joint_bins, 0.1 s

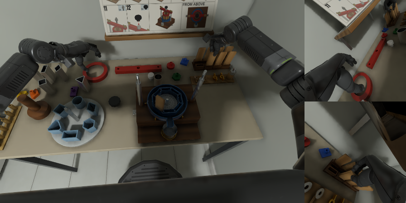R joints 64 42 -61 65 45 -58 21, 649 -370 113, 0 -17 -98, 100 1 0, 4, tips 15 38 124, 23 57 126, 6 57 125, -10 40 60, -21 39 55. L joints 49 47 -46 89 69 -47 -10, 588 229 151, 21 -15 -97, -79 56 -25, 70, tips 15 -4 124, 23 -89 125, 6 -89 125, -10 -41 65, -22 -39 59. Torso joints 309. Base. Head -4 57. Camera 76 -5 624, 51 -4 -86, -8 -100 0

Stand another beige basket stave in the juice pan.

129 128 127 128 129 128 129 0 128 128 128 128 128 128 128 128 128 128 128 127 128 129 127 128 128 128 128 128 128 128 185 128 128 128 128 128 128 128 128 128 128 128 128 128 128 128 128 128 128 128 128 128
